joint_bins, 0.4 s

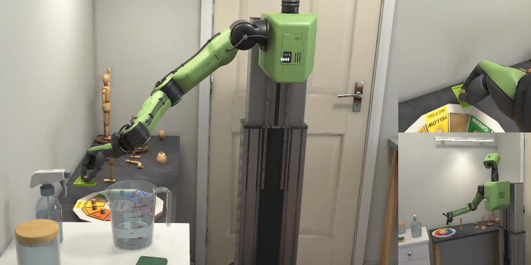R joints -4 52 71 -79 141, 336 -697 82, 31 -43 -85, -69 -72 12, 3, tips 15 33 124, 16 57 126, 7 45 63, -10 42 56. Torso joints 788. Base. Camera 1864 -405 651, -96 5 -26, 4 100 2

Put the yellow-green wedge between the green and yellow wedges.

147 115 113 92 181 0 128 128 128 128 128 128 128 128 128 128 128 128 128 128 128 128
